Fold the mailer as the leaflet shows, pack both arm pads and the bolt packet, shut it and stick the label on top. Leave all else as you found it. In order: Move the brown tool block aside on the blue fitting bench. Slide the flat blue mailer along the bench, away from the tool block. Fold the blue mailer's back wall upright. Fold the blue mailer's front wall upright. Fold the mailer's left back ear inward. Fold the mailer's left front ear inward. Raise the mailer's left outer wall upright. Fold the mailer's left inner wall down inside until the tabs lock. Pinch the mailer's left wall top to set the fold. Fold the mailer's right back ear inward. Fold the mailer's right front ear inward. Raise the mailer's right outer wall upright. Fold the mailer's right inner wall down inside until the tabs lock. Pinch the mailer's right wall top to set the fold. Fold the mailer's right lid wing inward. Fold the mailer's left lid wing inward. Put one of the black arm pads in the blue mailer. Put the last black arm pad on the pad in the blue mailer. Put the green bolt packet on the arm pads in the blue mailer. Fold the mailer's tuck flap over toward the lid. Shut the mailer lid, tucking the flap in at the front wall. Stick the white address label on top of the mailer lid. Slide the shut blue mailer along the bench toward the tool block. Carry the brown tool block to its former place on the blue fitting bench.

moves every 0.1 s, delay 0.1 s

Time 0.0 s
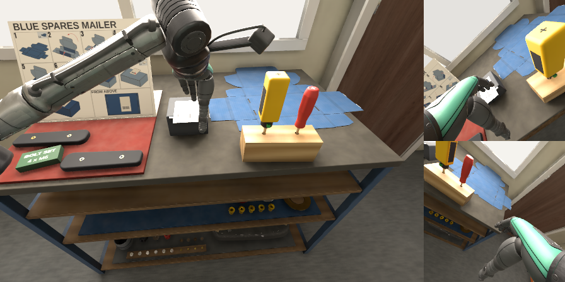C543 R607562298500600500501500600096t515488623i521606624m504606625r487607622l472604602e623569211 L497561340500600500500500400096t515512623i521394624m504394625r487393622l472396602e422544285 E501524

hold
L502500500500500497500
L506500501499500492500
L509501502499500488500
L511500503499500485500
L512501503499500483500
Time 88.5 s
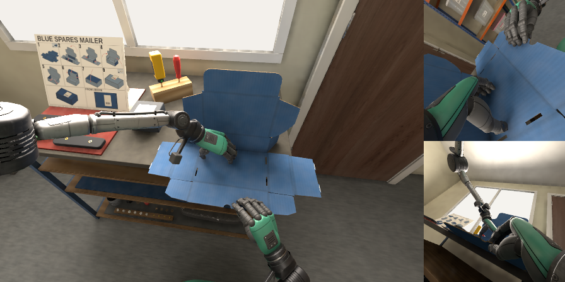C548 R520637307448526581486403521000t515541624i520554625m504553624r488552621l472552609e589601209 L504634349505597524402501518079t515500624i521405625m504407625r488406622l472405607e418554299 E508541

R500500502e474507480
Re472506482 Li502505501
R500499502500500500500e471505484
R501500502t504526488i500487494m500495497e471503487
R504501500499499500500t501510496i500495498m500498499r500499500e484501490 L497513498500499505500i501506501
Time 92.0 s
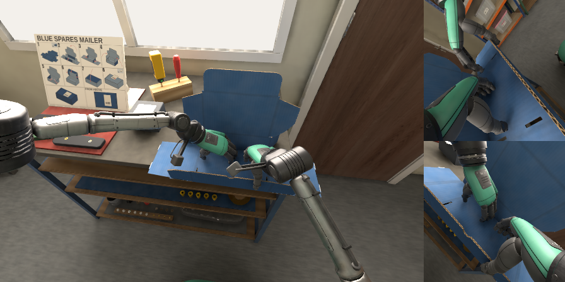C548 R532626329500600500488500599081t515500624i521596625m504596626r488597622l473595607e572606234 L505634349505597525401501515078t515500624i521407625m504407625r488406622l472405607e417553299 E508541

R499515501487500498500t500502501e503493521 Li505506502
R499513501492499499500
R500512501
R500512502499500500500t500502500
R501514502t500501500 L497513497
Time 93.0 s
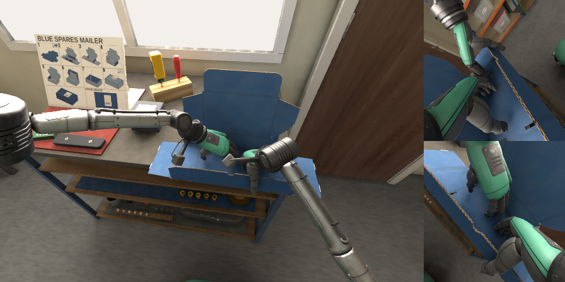C548 R531633329502599484488516598080t515499624i521595625m504593625r488597622l473595607e573604241 L505632347502597524401498516075t515500624i526412627m504407625r488406622l472405607e418550300 E508541

Ri500501501m500506501 L500493501500500501500i495495499
Rt500501501m500506501 Li495495499
Rt500501500m500507501
Ri500501500 L500501502
Rm500507501
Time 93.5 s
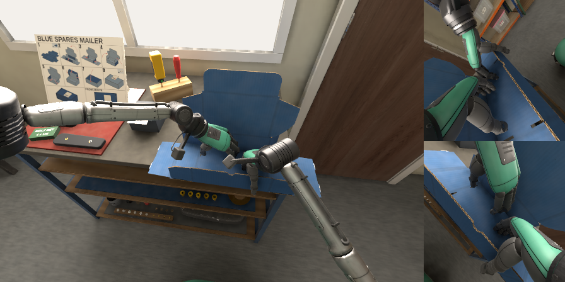C548 R531633329501599484488516598081t515498625i521595626m504593625r488597622l473595607e573604241 L505627347501597525401497516078t515500624i521407626m504407625r488406622l472405607e417547300 E508541

Ri500502499m500508500
L500501503
Rm500509500 L500502504
Rm500510501
hold
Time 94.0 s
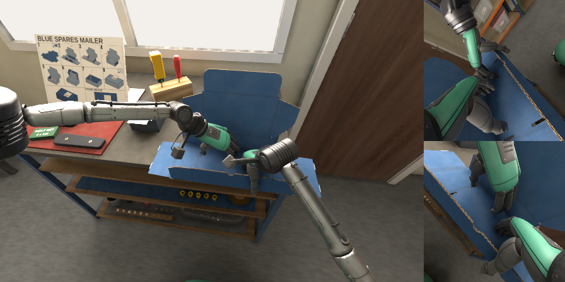C548 R531633328502599484488516598082t515498624i521596625m504594625r488597622l473595607e573604241 L505627348501597525401497516078t515500624i521407625m504407625r488406622l472405607e417548300 E508541

Rm500511501
Ri500502500 L498497500t500496500i500504500m500504500r500503500l500510502
R501511500498500499500m500512501 L494484497t500490500i500509500m500510500r500508500l500516502
R501511500499500499500 L488473494499498500500t500488500i500512500m500512500r500511500l500515501
R501512499499500499500 L482470495498494499500t500488500i500512500m500512500r500511500l500506500e477480490
R501512499499500499500i500499500m500513500 L479474497496489497500t500499500i500502500m500500501l500499500
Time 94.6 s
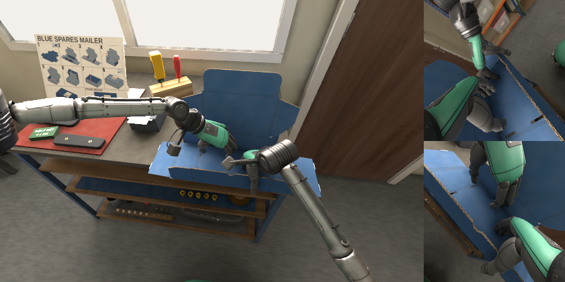C548 R531633328502599486488514598083t515498624i521597625m504594625r488597622l473595607e573604240 L503621346500597525401497515061t515492624i521415625m504416625r488414622l472420609e413544299 E508541

R501512499499500499500 L479484500494485496500t500491500i500504500m500502500r500507500l501500500
R501512500499499500500 L481493503493483496500t500499500i500503500m500503500r500503500l500502500
Rm499513500 L483499505493483497500t500496500i500505500m500505500r500503500
R501511501497500500500 L484500506493483497500t500496500m500501500l500501500
L484501506493483496500t501483497i500508499m500503499
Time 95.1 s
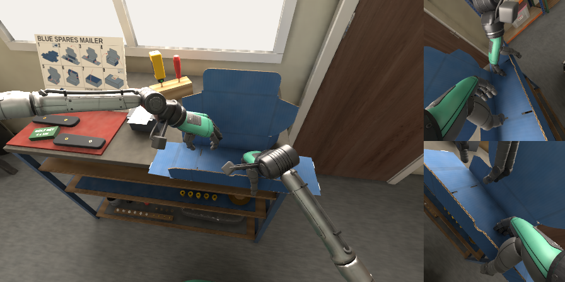C548 R531634328503599490488510599084t515498624i521596625m504597625r488597622l473595607e574605238 L492613345501599516401503489046t515484624i521423626m504423625r488423622l472422609e403539293 E508541

Rt499501500m500511501 L483502506494483496500t500498500i500501500m500502500e489496491
Rm500508501 L483503506494483496500i500499500e489496491
Rm500507501 L484503506494483496500e491497492
R501511500m500506501 L484503506493483496500
L484502506493483496500
